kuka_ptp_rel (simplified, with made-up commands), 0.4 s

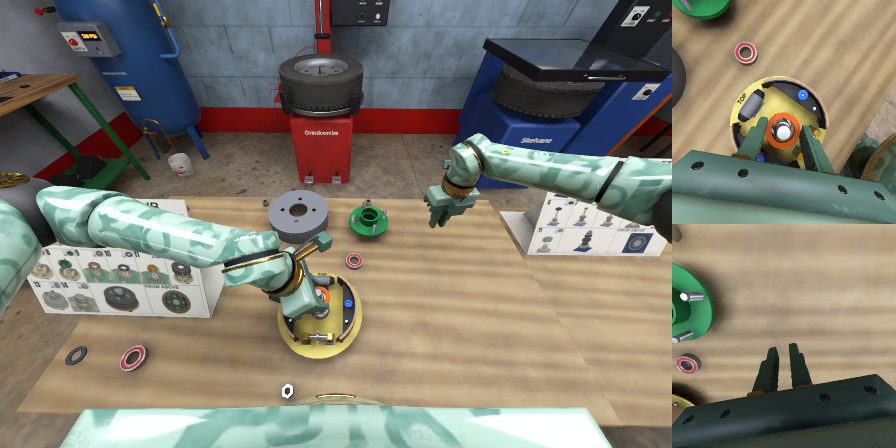R joints 89 43 -102 81 -118 87 4, 535 -283 107, 0 0 -100, 16 -99 0, 16. L joints 86 34 -105 134 -145 75 17, 318 38 131, 14 -35 -93, -93 -36 0, 45. Torso joints 370. Base. Head 0 50. Camera 132 0 583, 64 0 -77, 0 -100 0

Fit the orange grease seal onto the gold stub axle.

R: PTP_REL {A1 0.23, A2 0.12, A3 0.00, A4 0.24, A5 -0.02, A6 0.18, A7 0.04}
L: PTP_REL {A1 -3.84, A2 -0.50, A3 -2.95, A4 -2.65, A5 -5.19, A6 -2.52, A7 0.95}
L: GRIP(41.2)
SET_torso({t1 -1.4})
